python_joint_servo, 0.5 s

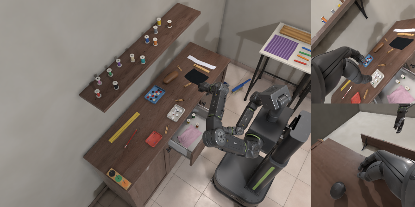R joints 28 30 -99 107 -89 -59 115, 348 71 148, 71 56 -44, 34 27 90, 2, tips 12 31 105, 20 47 105, 5 43 102, -9 34 56, -18 33 50. L joints 142 35 -104 111 94 -68 64, 472 52 572, 17 -5 -98, -95 24 -17, 40, tips 12 -13 105, 20 -66 106, 5 -66 105, -8 -34 55, -18 -33 50. Torso joints 605. Base. Camera 69 959 1903, 38 -41 -83, -80 -60 -7
right.servo_j([0.486, 0.521, -1.729, 1.873, -1.556, -1.034, 2.005])
right.gripper.move(0.002)
right.move_thumb(0.012, 0.031, 0.105)
right.move_index(0.020, 0.047, 0.105)
right.move_middle(0.005, 0.043, 0.102)
right.move_ring(-0.009, 0.034, 0.056)
right.move_little(-0.018, 0.033, 0.050)
left.servo_j([2.481, 0.613, -1.820, 1.931, 1.639, -1.185, 1.120])
left.gripper.move(0.040)
left.move_thumb(0.012, -0.013, 0.105)
left.move_index(0.020, -0.066, 0.106)
left.move_middle(0.005, -0.066, 0.105)
left.move_ring(-0.008, -0.034, 0.055)
left.move_little(-0.018, -0.033, 0.050)
torso.move(0.605)
base.move(0.000, 0.000, 0.000)

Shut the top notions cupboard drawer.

right.servo_j([0.698, 0.440, -1.643, 1.581, -1.478, -0.871, 2.268])
right.gripper.move(0.007)
right.move_thumb(0.013, 0.031, 0.104)
right.move_index(0.020, 0.048, 0.106)
right.move_middle(0.005, 0.055, 0.109)
right.move_little(-0.017, 0.033, 0.050)
left.servo_j([2.479, 0.613, -1.821, 1.928, 1.639, -1.184, 1.118])
left.gripper.move(0.041)
left.move_thumb(0.012, -0.012, 0.105)
